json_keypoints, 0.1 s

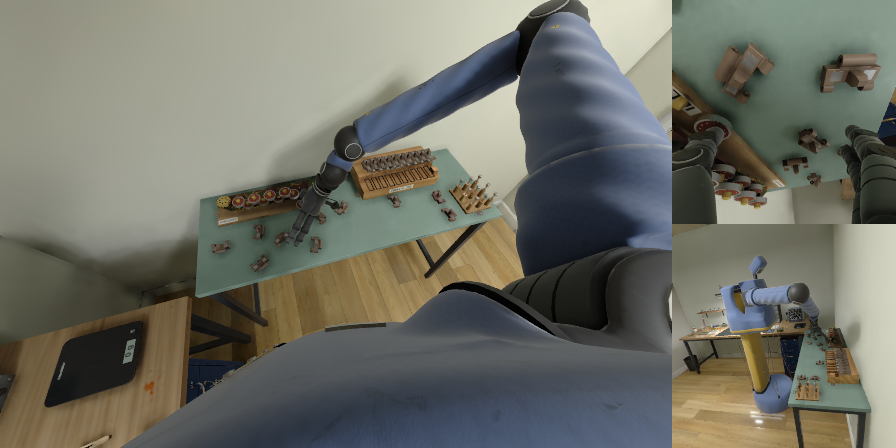R 602 -17 849, 9 49 -87, -93 36 10, 152, tips 0 -91 177, 15 90 178, -15 89 178. Base. Head -16 57. Camera 123 -25 1536, 52 -15 -84, -27 -96 0
{"arm": {"points": [590.8, -75.8, 953.3, 682.1, -47.7, 840.6, 522.1, 13.9, 858.0], "thumb": [0.0, -90.8, 176.6], "index": [15.2, 89.6, 178.4], "middle": [-15.2, 89.3, 178.4]}, "base": [0.0, 0.0, 0.000], "head": [-0.278, 0.994]}

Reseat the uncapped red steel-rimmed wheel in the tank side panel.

{"arm": {"points": [590.2, -69.0, 951.0, 679.9, -40.2, 837.3, 520.1, 20.9, 857.1], "thumb": [0.0, -89.1, 177.1], "index": [15.2, 90.0, 177.6], "middle": [-15.2, 89.2, 178.4]}}
